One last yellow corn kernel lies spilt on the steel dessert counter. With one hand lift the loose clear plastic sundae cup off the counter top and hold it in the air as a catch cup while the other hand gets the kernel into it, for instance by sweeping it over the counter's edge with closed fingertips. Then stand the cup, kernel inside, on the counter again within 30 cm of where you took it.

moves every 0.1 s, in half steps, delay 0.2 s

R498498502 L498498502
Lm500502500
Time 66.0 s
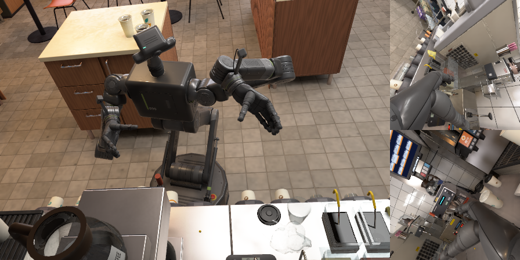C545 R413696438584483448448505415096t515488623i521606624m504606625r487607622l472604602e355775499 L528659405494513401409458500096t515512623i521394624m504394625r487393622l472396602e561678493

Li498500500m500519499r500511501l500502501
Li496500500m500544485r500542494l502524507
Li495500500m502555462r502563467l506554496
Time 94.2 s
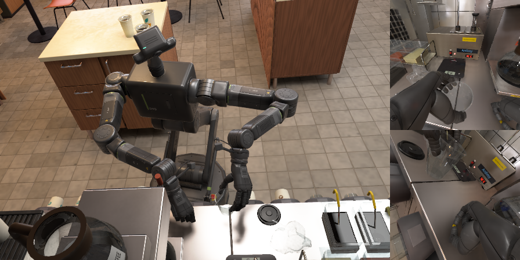C545 R461768397500600500549500413000t518536606i519555608m506544564r490541558l478541552e383720463 L500742395448582475456500590064t515493624i521412625m504415625r488419621l472417609e567715488

R496426504488492490500e472468499
R498412504484488484500i501496498r499501499e462456499
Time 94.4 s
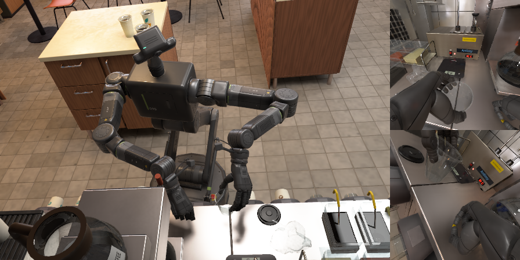C545 R461764397501600499550498413000t518536606i519555608m506544564r490541558l478541552e382718463 L500742395448582475456500590064t515493624i521412625m504415625r488419621l472417609e567715488

R500400504478484481500e454446501
R508394506475480479500e458452503
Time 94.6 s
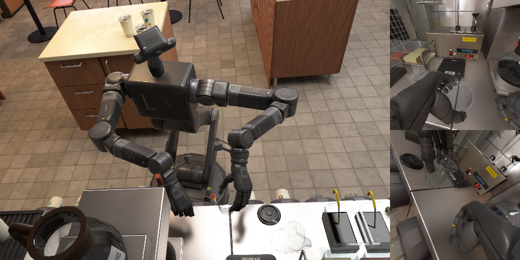C545 R461756397505600493552492415000t518536606i519555607m506544564r490542558l478541552e378714463 L500742395448582475456500590064t515493624i521412625m504415625r488419621l472417609e567714488

R524396505473480479500e476450505
R544406503475480479500e498460504
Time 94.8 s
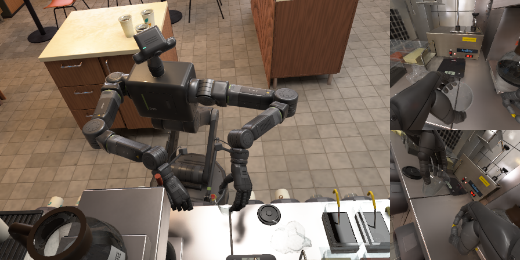C545 R462746397513598486556481420000t518536606i519555607m506544564r490542557l478541552e374709463 L500742395448582475456500590064t515493624i521412625m504415625r488419621l472417609e567715488

R570432500475480479500
R590458498475480479500
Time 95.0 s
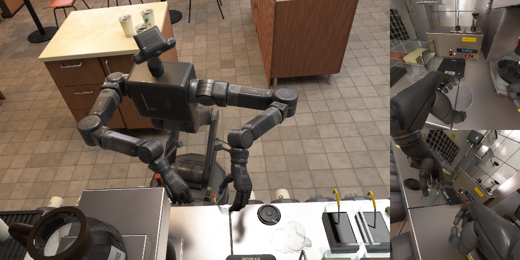C545 R466737396520596479560471425000t518536606i519555607m506544564r489542557l478541552e372704463 L500742395448582475456500590064t515493624i521412625m504415625r488419621l472417609e567715488

R600484496473482479500
R596498496475484479500
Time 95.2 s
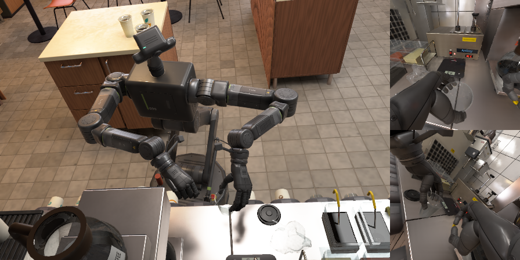C545 R477732396530591472563459434000t518536606i519555607m506544564r489542557l478541552e376705463 L500742395448582475456500590064t515493624i521412625m504415625r488419621l472417609e567715488

R584508498478484481500
R568510498482488484500
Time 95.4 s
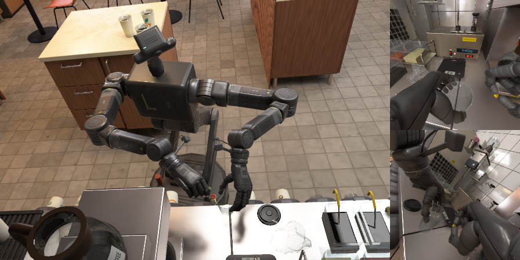C545 R484732395536588468563452439000t518536606i519555607m506544564r489542557l478541552e382709463 L500742395448582475456500590064t515493624i521412625m504415625r488419621l472417609e567715488

R550510501488492490500e546518503
R536510501
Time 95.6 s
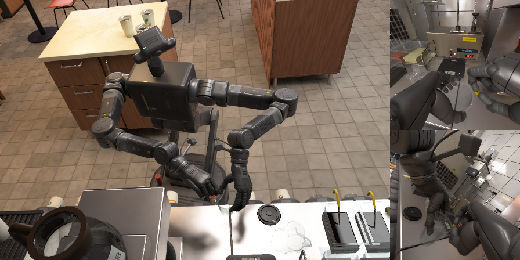C545 R492733394542583464563445445000t518536606i519555607m506544564r489542557l478541552e387712463 L500742395448582475456500590064t515493624i521412625m504415625r488419621l472417609e567714488

R518504502
R508502502
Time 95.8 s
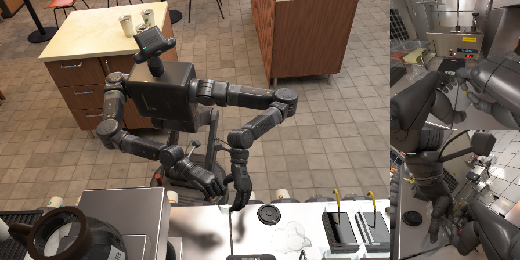C545 R496734394544582463563442448000t518536606i519555607m506544564r489542557l478541552e390713463 L500742395448582475456500590064t515493624i521412625m504415625r488419621l472417609e567714488

hold
hold
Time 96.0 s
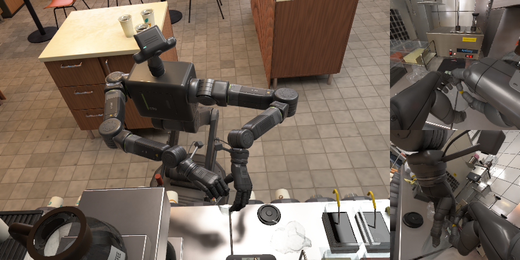C545 R497734394544582463563442448000t518536606i519555607m506544564r489542557l478541552e392713463 L500742395448582475456500590064t515493624i521412625m504415625r488419621l472417609e567714488

hold
R498496504t500502499i500498499
R498494504t501500500i500499500
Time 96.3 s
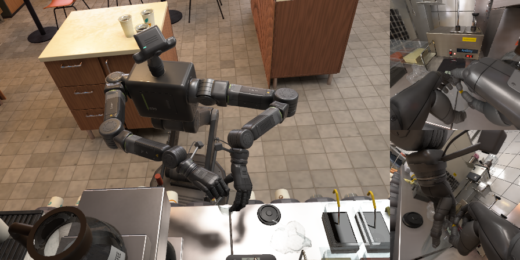C545 R497734394544582463563442448000t518536606i519555607m506544564r489542557l478541552e392713463 L500742395448582475456500590064t515493624i521412625m504415625r488419621l472417609e567714488

Rt500499500i500501500
R498494502t500498500i500502500
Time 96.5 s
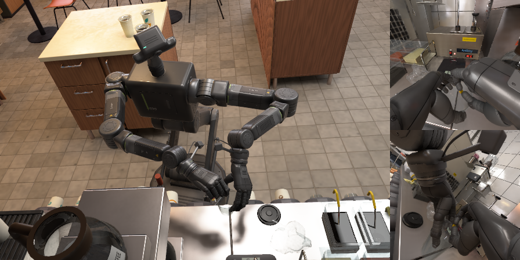C545 R497734394544582463563442448000t518536606i519555608m506544564r489542557l478541552e392713463 L500742395448582475456500590064t515493624i521412625m504415625r488419621l472417609e567714488

Rt500497500i500503499
Rt500497500i500503500
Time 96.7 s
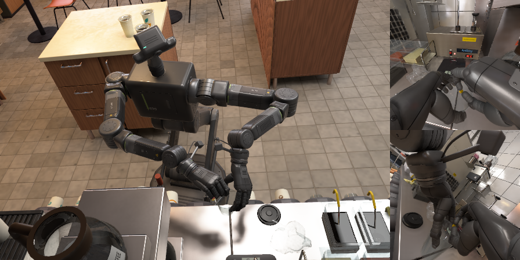C545 R497734394544582463563442448000t518535606i519556608m506544564r489542557l478541552e392713463 L500742395448582475456500590064t515493624i521412625m504415625r488419621l472417609e567714488

R498496504i500505500m500499503r500500502l500500502
Ri499504500m500500506
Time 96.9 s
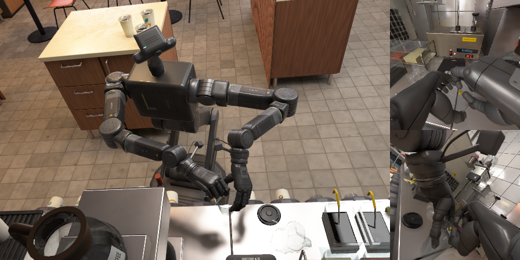C545 R497734394544582463563442448003t518533606i519558607m506544564r489542557l478541552e392713463 L500742395448582475456500590064t515493624i521412625m504415625r488419621l472417609e567714488

Rm500500506r500498506l501498505
Ri499501500m500500506
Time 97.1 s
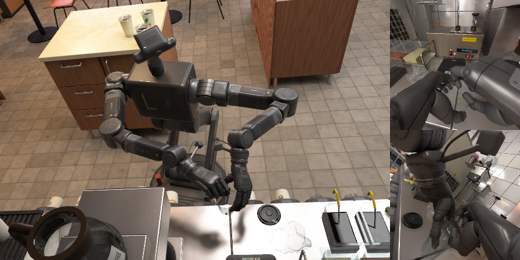C545 R497734394544582463563442448005t518532606i519561607m506544567r490542559l478541553e392713463 L500742395448582475456500590064t515493624i521412625m504415625r488419621l472417609e567714488

R496496504t499497500i499503500m500500504r500500504l500500503 L500496502
R486492512t499491500i499508500r500500502l500500502 L508498502
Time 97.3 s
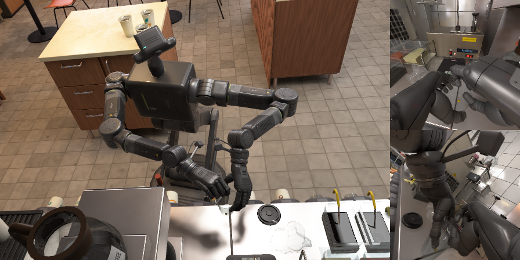C545 R497734394544582463563442448006t518532606i518562607m506544571r490540562l479539557e392713463 L500742395448582475456500590064t515493624i521412625m504415625r488419621l472417609e567714488

R475486523t498487501i498513500m500500502r500500502 L518498500
R463482537t498487502i498514502e450484495 L530502497
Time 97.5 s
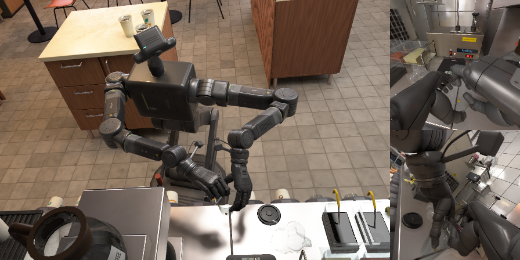C545 R496733394544582463563442448011t517529606i517565607m506544573r490541564l478540558e391713463 L500742395448582475456500590064t515493624i521412625m504415625r488419621l472417609e567715488

R455480547t499490502r500500502l501500501e438478497 L538508497e502538520
R447482555e430484500 L544522497
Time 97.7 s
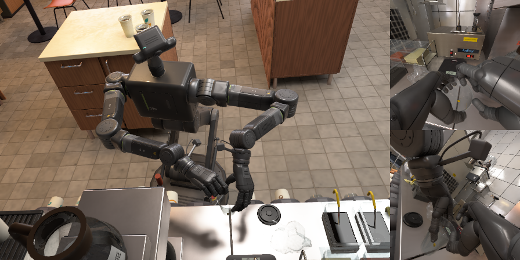C545 R493732397544582463563442448024t516520607i516575608m506544574r490540565l478539559e386712463 L503742395448582475456500590064t515493624i521412625m504415625r488419621l472417609e567718489

R443482561e426488504 L544534497
R447486559e434482506 L532540497
